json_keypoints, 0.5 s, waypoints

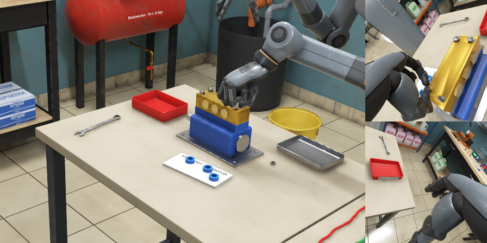R 480 -175 263, 0 0 -100, 100 0 0, 96, tips 17 -13 122, 29 106 123, 6 107 125, -18 107 121. L 500 281 146, -1 0 -100, -98 -21 1, 1, tips 16 -33 108, 25 -58 109, 6 -44 68, -13 -40 60. Base. Camera 635 1745 787, 0 -90 -43, -100 -3 5
{"right": {"points": [480.0, -174.6, 383.0, 421.9, -174.6, 263.0, 537.9, -174.6, 262.9], "thumb": [16.9, -12.7, 121.9], "index": [29.1, 106.0, 123.5], "middle": [5.6, 107.0, 124.6], "ring": [-18.0, 106.8, 121.1]}, "left": {"points": [500.5, 281.5, 266.0, 489.5, 279.0, 146.1, 510.3, 283.6, 145.9], "thumb": [15.8, -33.0, 107.5], "index": [24.9, -57.8, 109.2], "middle": [5.6, -43.6, 67.8], "ring": [-13.2, -40.1, 59.7]}, "base": [0.0, 0.0, 0.000]}

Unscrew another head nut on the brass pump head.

{"right": {"points": [480.0, -174.5, 382.9, 421.9, -174.5, 262.9, 537.9, -174.5, 262.9]}, "left": {"points": [503.5, 279.5, 264.8, 488.4, 286.5, 145.0, 515.1, 272.4, 144.6], "thumb": [17.0, -27.8, 107.5], "index": [25.9, -64.0, 109.1], "middle": [5.6, -43.6, 73.1], "ring": [-13.2, -40.1, 64.9]}, "base": [0.0, 0.1, 0.000]}
